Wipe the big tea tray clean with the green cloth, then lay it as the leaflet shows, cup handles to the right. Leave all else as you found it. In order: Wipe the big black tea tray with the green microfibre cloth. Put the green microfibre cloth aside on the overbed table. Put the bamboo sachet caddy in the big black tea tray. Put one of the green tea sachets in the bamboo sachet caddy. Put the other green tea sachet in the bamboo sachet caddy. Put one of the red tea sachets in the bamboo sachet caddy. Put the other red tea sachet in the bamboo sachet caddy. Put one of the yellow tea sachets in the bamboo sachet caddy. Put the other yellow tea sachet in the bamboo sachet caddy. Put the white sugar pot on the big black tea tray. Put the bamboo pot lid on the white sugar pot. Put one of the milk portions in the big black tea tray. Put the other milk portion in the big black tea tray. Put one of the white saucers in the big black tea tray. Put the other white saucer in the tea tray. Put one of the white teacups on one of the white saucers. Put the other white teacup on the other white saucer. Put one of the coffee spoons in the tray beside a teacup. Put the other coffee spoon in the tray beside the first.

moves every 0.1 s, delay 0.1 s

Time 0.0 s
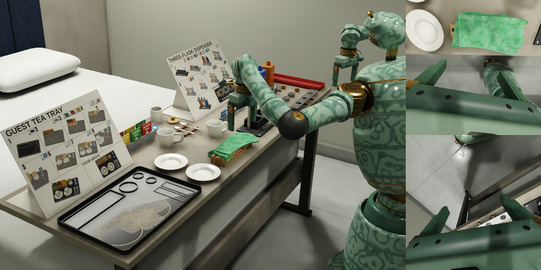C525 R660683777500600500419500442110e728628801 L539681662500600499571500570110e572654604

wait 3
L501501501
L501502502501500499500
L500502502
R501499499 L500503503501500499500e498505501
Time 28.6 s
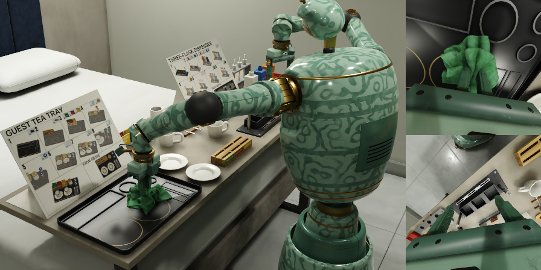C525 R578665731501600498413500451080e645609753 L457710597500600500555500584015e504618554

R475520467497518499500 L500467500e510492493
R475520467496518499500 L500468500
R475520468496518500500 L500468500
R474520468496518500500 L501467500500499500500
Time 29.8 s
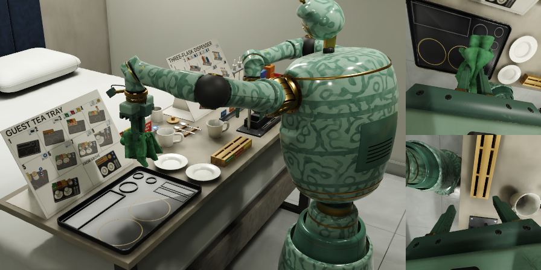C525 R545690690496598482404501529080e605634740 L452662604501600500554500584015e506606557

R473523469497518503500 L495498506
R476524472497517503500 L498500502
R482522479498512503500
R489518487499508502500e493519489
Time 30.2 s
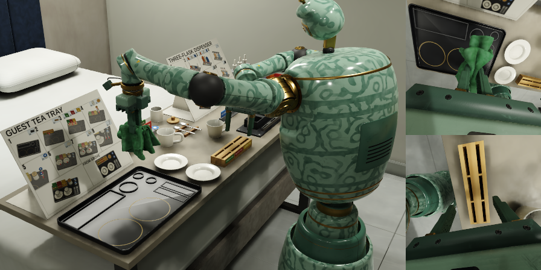C525 R534700677489597480414501552080e597643731 L450661606501600500554500584015e504607558

R495511494
hold
hold
hold
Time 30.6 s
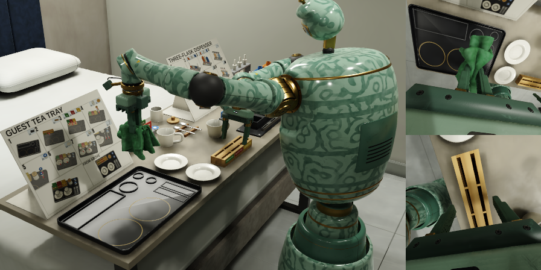C525 R532704675487597480417500556080e597646730 L450661607501600500554500584015e504607558

R500500500
L500500500500499500500
R498505500
R495513499500499500500 L501499500
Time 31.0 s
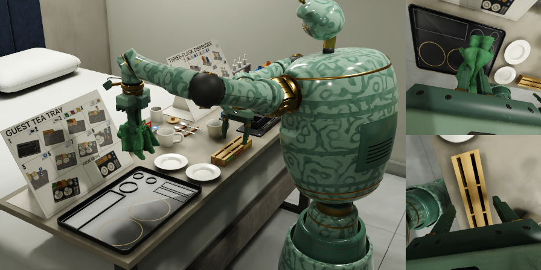C525 R532705675486597480417500556080e597647730 L450661606500600500554500584015e504607558

R495519499
R497519499
R500513500500500501500
R501506500
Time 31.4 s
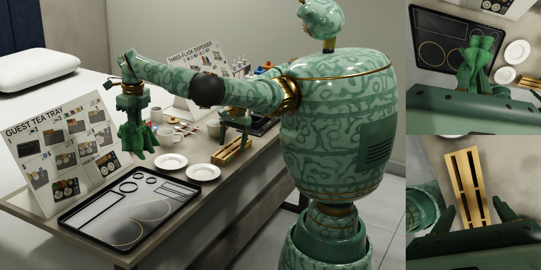C525 R530712674487597479416500555080e596651728 L450661607501600500554500584015e504607558

hold
hold
R500500500500500500470
hold
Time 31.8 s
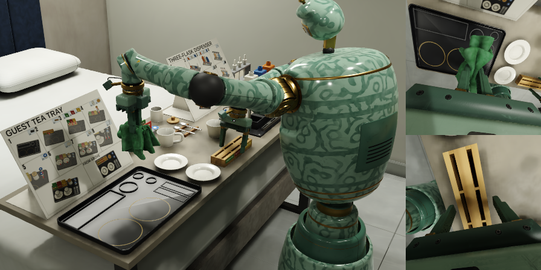C525 R530713674486597479416500555065e596651728 L450661607500600500554500584015e504607558

hold
R501499500
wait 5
R500498500
hold
hold
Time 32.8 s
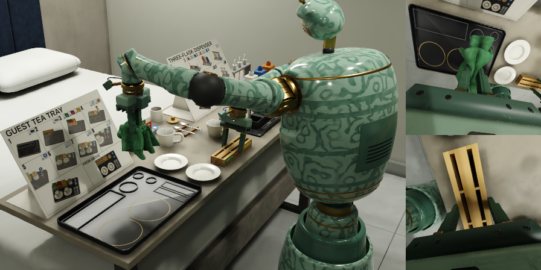C525 R530712675486597479416500555059e596651728 L450661607501600500554500584015e504607558

hold
R503482501 L512502511
R508466504 L524506522
R518459512 L533508530e500499500
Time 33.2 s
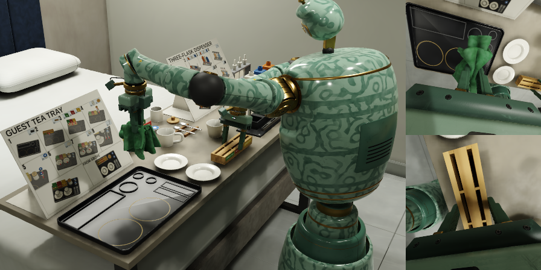C525 R531706675486597480416500555059e597647730 L455662611500600499554500584015e505606558

R527461519 L537509534e497501502
R535467524 L539509536e494501505
R540473527 L539510537e491502508
R542478529 L539510537e487505512
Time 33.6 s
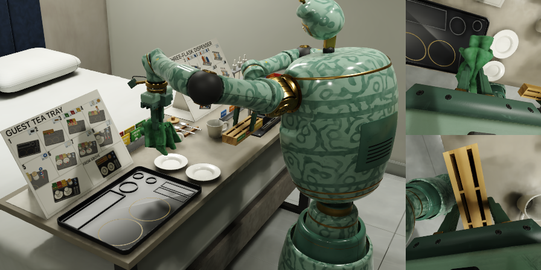C525 R545692685485597480416499555059e609638742 L471666625500600499554501584015e502606560

R543481530 L540510537e483509515
R543482530 L539510536
R543483529e547493521 L538510536
R543484528 L537509535e484493530
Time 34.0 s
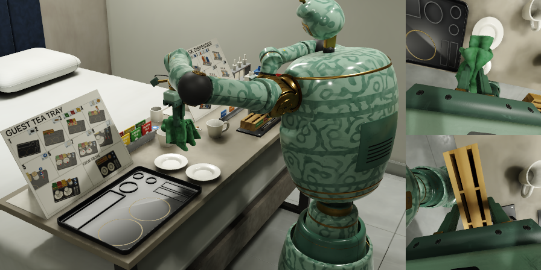C525 R563684698485597480416499555059e628634753 L487671640500600499554501584015e494610569

R541485528 L536509534501499500500e491473535
R542484528 L537509535e493468542
R543483529 L538509537
R543483530499500499500 L539509538
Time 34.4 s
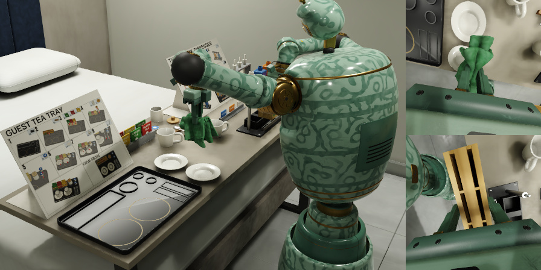C525 R580678710486597480416499555059e650631758 L503675654499600498554502584015e491597588

R543483530 L540510537502500499500
R544483530 L539511537e504482558
R544483530 L538513536e501496557
R544483530 L536517534e496511554
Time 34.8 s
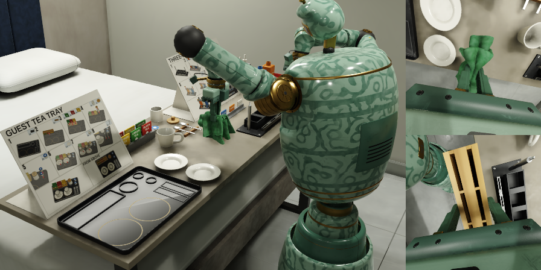C525 R598671723486597479416500555059e675627755 L519680669500600498554502584015e492589613

R544483530 L533520530e493522548
R543483530 L524520521e492525535
R544483530 L514519513502499500500e492523522
R543483529 L506512506e495516511
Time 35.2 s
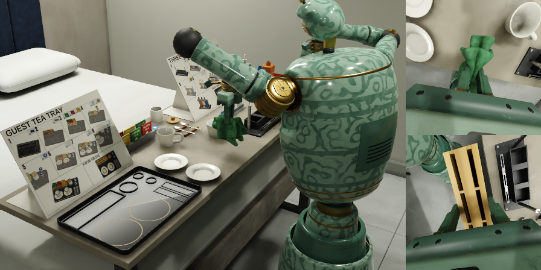C525 R617664736486597479416500555059e695626747 L529688679500600499554501584015e490598629

R544484530 L502505502
R543486530
R541489528
R534496523
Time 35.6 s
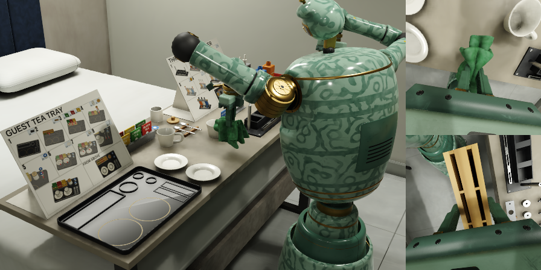C525 R634658748486597479416500555059e707627738 L530690679500600500554500584015e489599630

R524502516
R513504509
hold
R501500500500500500500
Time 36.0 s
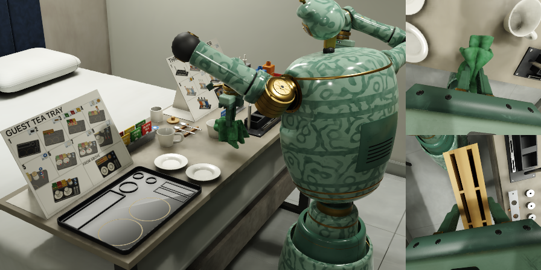C525 R641659753487597479416500555059e711629735 L530690679500600500554500584015e489599630

hold
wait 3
L499500499
hold
hold
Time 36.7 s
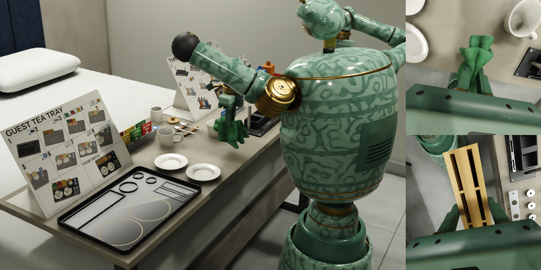C525 R641659753486597479416500555059e711629735 L530690679500600500554500584015e489600630

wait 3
L500499500
L500503500
L500514500
L500523499
L500527499e496519511
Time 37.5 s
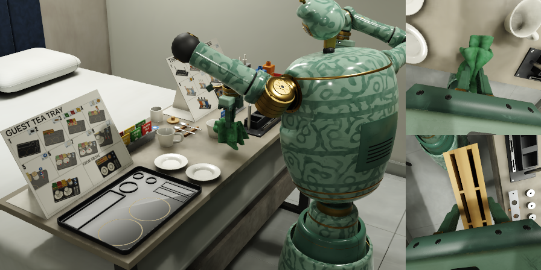C525 R641659753486597479416500555059e711629735 L530694679500600500554500584015e488602633

L500527500e496519510
L500527500e497519511
L500527499e498520510
L499523499
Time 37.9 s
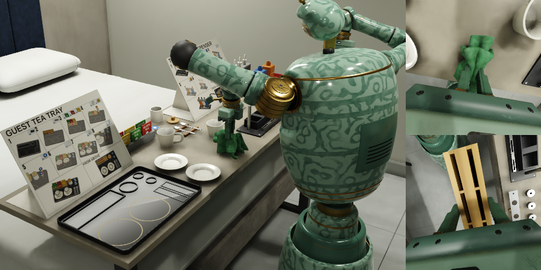C525 R641659753486597479416500555059e711629735 L530706679500600500554500584015e487610637

L499518499500500500540
L500509500500500500540
L501502500500500500539
hold
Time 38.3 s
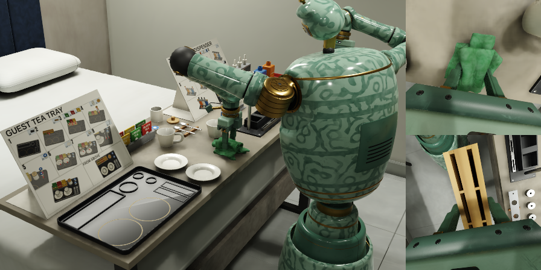C525 R641659753486597479416500555059e711629735 L530712679500600500554500584055e487614639

L500499499
hold
hold
hold
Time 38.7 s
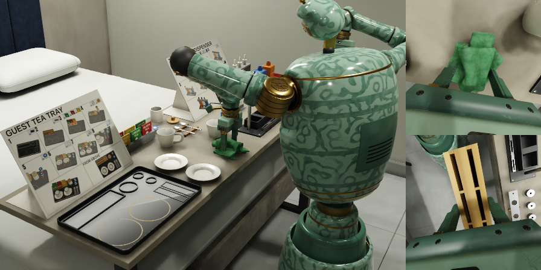C525 R641659753486597479416500555059e711629735 L530712679500600500554500584070e487614639

L500486500
L500471500
L500463499e502478485
L498461496e501480480
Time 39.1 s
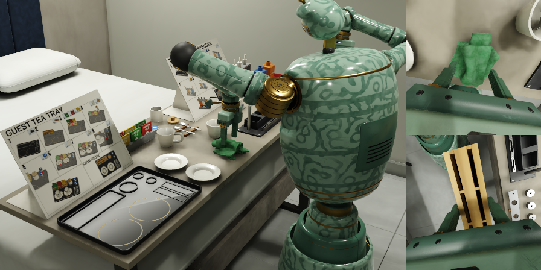C525 R641659753486597479416500555059e711629735 L529702679500600500554500584070e487607635

L489459487
L479459478
R500498499 L471465468
L466473463e492508431
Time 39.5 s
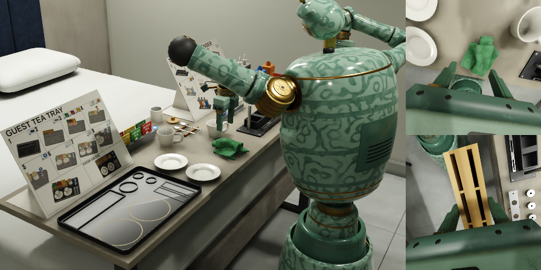C525 R641659753486597479416500555059e711629735 L521686671500600501555500584070e486600615

L463480460
L461485458
L461487457498499500500
L462488457e507548442
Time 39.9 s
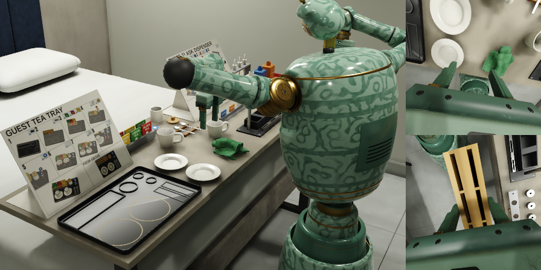C525 R641659753486597479416500555059e711629735 L505678654500600501554499584070e486611585

L462488458e510561451
L462489458499500500500e512568463
L462490459e514563477
L462491459498500500500e515543482
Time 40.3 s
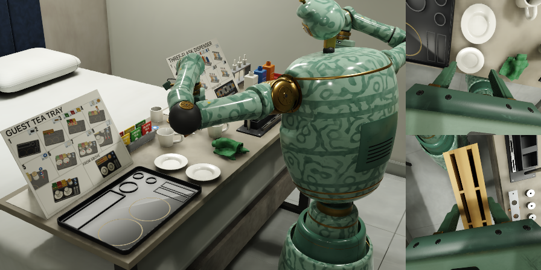C525 R641659753486597479416500555059e711629735 L489673638501600502554498584070e491640568

L462492459e516521481
L464494460e515507481
L471500468498500501500e512504485
L480506479e508504491
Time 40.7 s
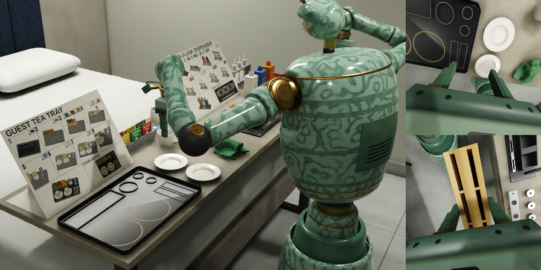C525 R641659753486597479416500555059e711629735 L475671623501600501555498584070e497646561

L489505489
hold
hold
hold
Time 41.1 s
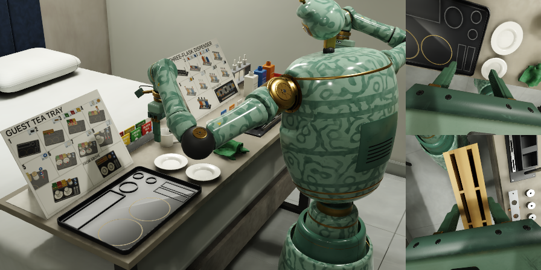C525 R641659753486597479416500555059e711629735 L472672620500600500555500584070e498647560

L500500499 B501503503
B502510510
B504520520
B506530531
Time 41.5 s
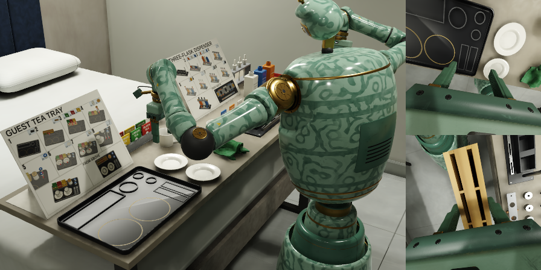C525 R634659752487597479415500552059e703629736 L469672614500600500552500585070e496647554

B508540541
B509548550
B510555557
B511561564
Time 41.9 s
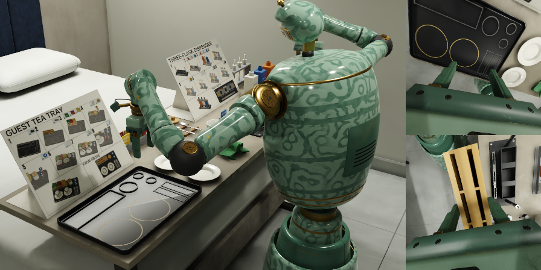C525 R597659744490597477408500540059e669629738 L454672584500600500539500592070e490647529

B511565567
B512568569
B512568570
B511566569
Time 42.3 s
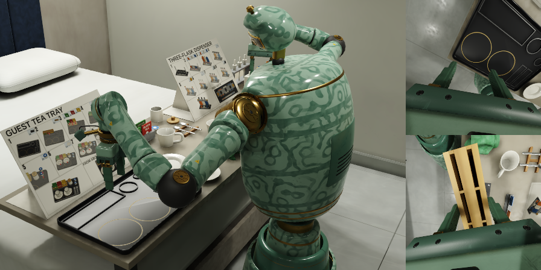C525 R548659723495597475402500520059e619628732 L440672537500600500520500598070e487647491

B511563565
B510558560
B509551553
B508543544
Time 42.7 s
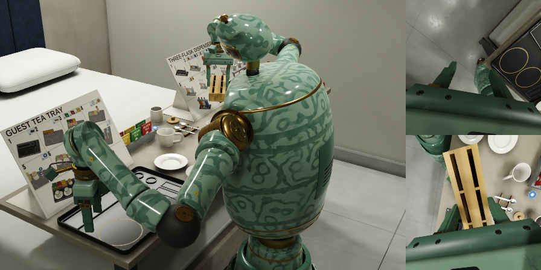C525 R509659697500597475400500502059e578628719 L436672495500600500502500600070e490647458

B507534535
B505524525
B503513513
hold
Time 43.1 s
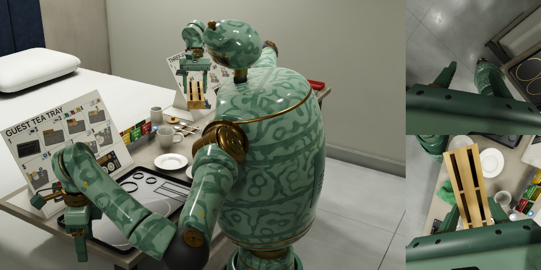C525 R494659683502597475400500495059e561628711 L437672476500600500494500600070e494647444

hold
L501499501
hold
hold
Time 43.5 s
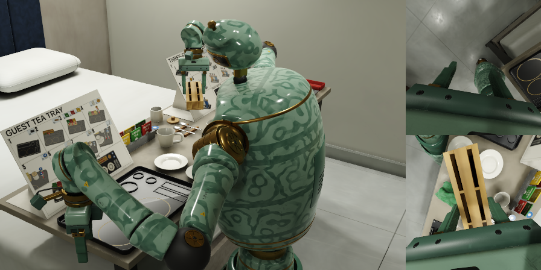C525 R494659684501597475400500495059e561629711 L437672477500600500494500600070e494647444

hold
hold
hold
hold
R491504487500502500500
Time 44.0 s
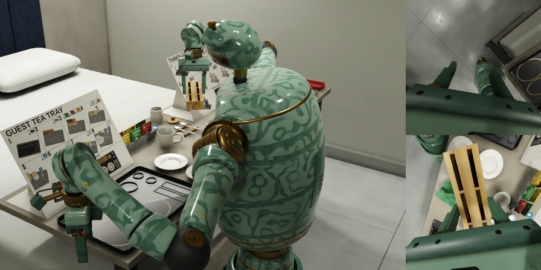C525 R494659684501597475400500495059e561629711 L437672477500600500494500600070e494647444

R480509473500505501500
R473512463500506501500
R470513459499507502500
R469514458499507502500
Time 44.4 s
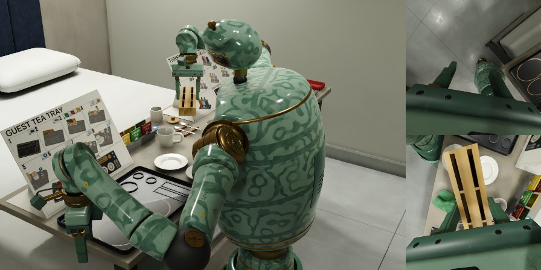C525 R486664672499597476400500502059e549628712 L437672477500600500494500600070e494647444

R469515458499507502500
R469515457500507502500
R469514457500507502500e455502492
R468514457499507502500e453504488
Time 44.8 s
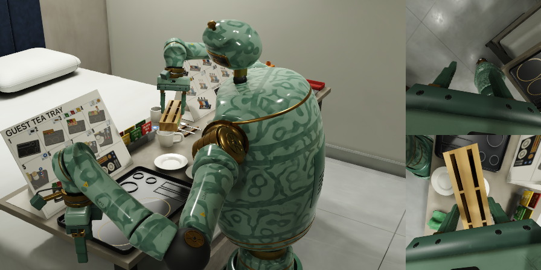C525 R472670654495597476401498512059e530629709 L437672477500600500494500600070e494647444

R468514458499507502500e454504485
R468515458500507502500e453507481
R469514457500507502500
R469514457500508502500
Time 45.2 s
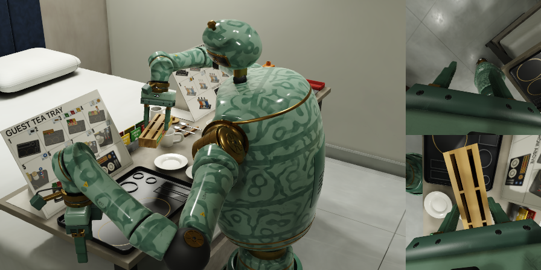C525 R459677637491597476403496522059e510631701 L437672477500600500494500600070e494647444

R469514458500508502500
R468515458500507503500
R468515458500507503500
R469514458500507502500
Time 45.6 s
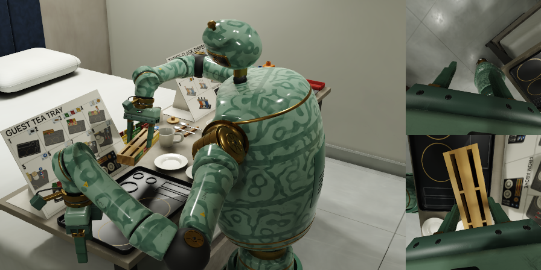C525 R446684619486596478406494533059e493635688 L437672477500600500494500600070e494647444

R469514458500507502500
R469514457500507502500
R469515458500508503500
R469516459500507503500
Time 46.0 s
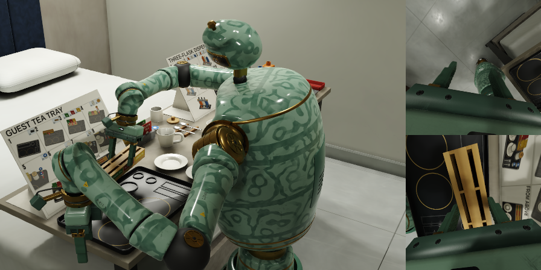C525 R432690601483596480410493542059e480639670 L437672477500600500494500600070e494647444

R470518460500507502500
R472520463500506502500
R477522468500506502500
R484522479
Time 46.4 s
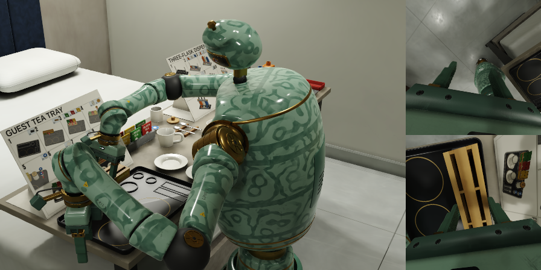C525 R420699584479596482414491551059e474644651 L437672477500600500494500600070e494647444

R492519489500502502500
R497511496
hold
hold
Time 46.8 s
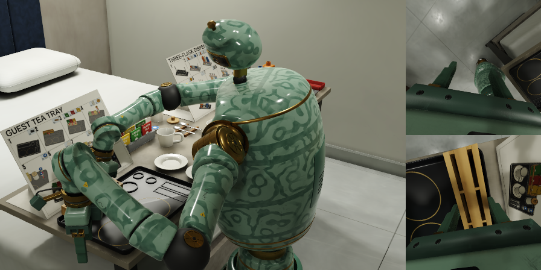C525 R417706580477596482416490553059e473647647 L437672477500600500494500600070e494647444

hold
R500500500500499500500
R500502500500498500500
R500504499500498499500
R500504499
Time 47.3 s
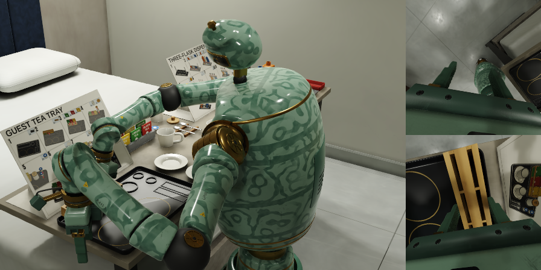C525 R417707580478596482415490552059e473648646 L437672477500600500494500600070e494647444

R501504499500499500500
R501503500
R501503501
R502502501
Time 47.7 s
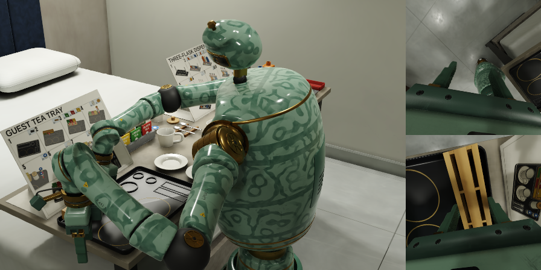C525 R417709580478596482414490551059e474649646 L437672477500600500494500600070e494647444

R504502501
R503503501499500498500
R501503500498500495500
R500504500498499493500
